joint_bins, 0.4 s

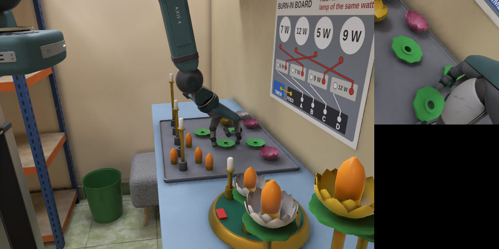R joints -4 67 103 -27 0, 597 50 820, 0 0 -100, 100 6 0, 39, tips 16 11 125, 15 85 126, 6 43 74. Torso joints 790. Base. Camera 371 -736 1193, 12 92 -36, 99 -15 -3

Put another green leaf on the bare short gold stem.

128 128 128 128 128 85 128 131 128 128 126 128 128 128 128 128 128 128 128
